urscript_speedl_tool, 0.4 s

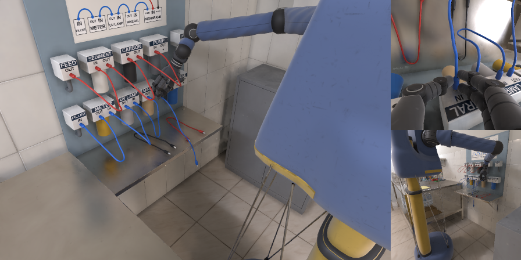R -163 655 1256, -47 88 -9, -61 -39 -69, 6, tips 0 -16 176, 15 12 178, -15 14 178. Base. Camera 1644, 3 57 82, 100 -4 0

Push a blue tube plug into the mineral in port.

speedl(in_tool([0.000, 0.000, 0.000, 0.00, 0.00, 0.00]), a=5)
rq_move(216)
set_thumb([0.000, -0.061, 0.018])
set_index([0.000, 0.060, 0.014])
set_middle([0.000, 0.051, 0.012])
set_base([0.000, 0.000, 0.000])
